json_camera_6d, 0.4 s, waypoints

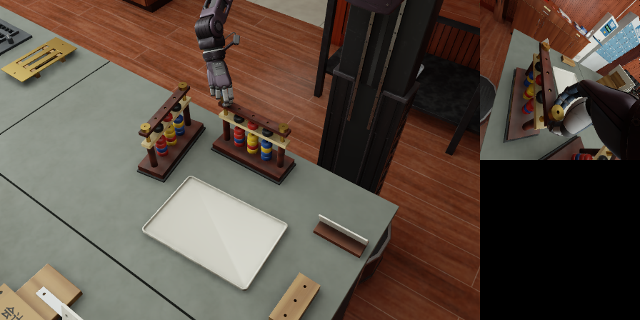R -44 -181 1314, 0 65 76, 30 72 -62, 29, tips 13 19 104, 20 60 105, 5 60 105, -8 34 55, -18 33 49. Base. Camera 1061, -1 -66 -75
{"arm": {"position": [-0.044, -0.181, 1.314], "rotation": [0.955, -0.226, 0.192, 0.297, 0.722, -0.625], "gripper": 0.029, "thumb": [0.013, 0.019, 0.104], "index": [0.020, 0.060, 0.105], "middle": [0.005, 0.060, 0.105], "ring": [-0.008, 0.034, 0.055], "little": [-0.018, 0.033, 0.049]}, "base": [0.000, 0.000, 0.000]}

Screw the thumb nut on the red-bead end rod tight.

{"arm": {"position": [-0.044, -0.181, 1.312], "rotation": [0.666, -0.567, 0.484, 0.746, 0.498, -0.443], "gripper": 0.020, "thumb": [0.013, 0.026, 0.103], "index": [0.020, 0.057, 0.105], "middle": [0.005, 0.055, 0.104], "ring": [-0.008, 0.034, 0.054], "little": [-0.017, 0.033, 0.049]}, "base": [0.000, 0.000, 0.000]}
